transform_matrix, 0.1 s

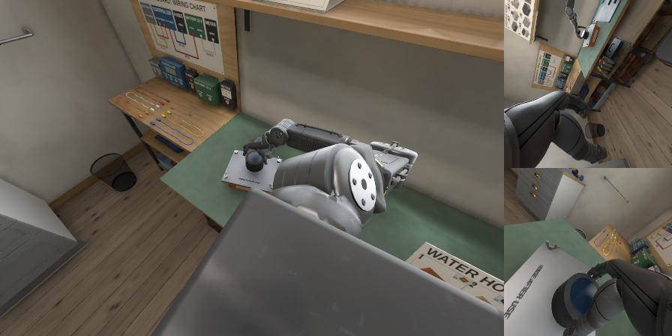R 322 -497 944, 0 1 -100, 100 -2 -1, 81, tips 13 -10 103, 20 89 104, 5 90 105, -8 34 55, -18 33 50. L 496 401 1092, 42 3 -91, -9 100 0, 56, tips 13 -5 105, 20 -74 106, 5 -74 106, -8 -34 55, -18 -33 50. Base. Head -60 53. Camera 88 -64 1533, 30 -52 -80, -87 -50 0
right matrix: 0.021 1.000 -0.005 0.322 1.000 -0.021 0.012 -0.497 0.012 -0.005 -1.000 0.944; gripper: 0.081; thumb: 0.013 -0.010 0.103; index: 0.020 0.089 0.104; middle: 0.005 0.090 0.105; ring: -0.008 0.034 0.055; little: -0.018 0.033 0.050
left matrix: -0.902 -0.086 0.424 0.496 -0.080 0.996 0.033 0.401 -0.425 -0.004 -0.905 1.092; gripper: 0.056; thumb: 0.013 -0.005 0.105; index: 0.020 -0.074 0.106; middle: 0.005 -0.074 0.106; ring: -0.008 -0.034 0.055; little: -0.018 -0.033 0.050
base: 0.000 0.000 0.000
head: -1.046 0.930

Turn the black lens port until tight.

right matrix: -0.459 0.889 0.001 0.325 0.888 0.458 0.021 -0.499 0.018 0.011 -1.000 0.945; thumb: 0.013 -0.010 0.104; little: -0.018 0.033 0.049
left matrix: -0.902 -0.086 0.424 0.496 -0.080 0.996 0.033 0.401 -0.425 -0.004 -0.905 1.091
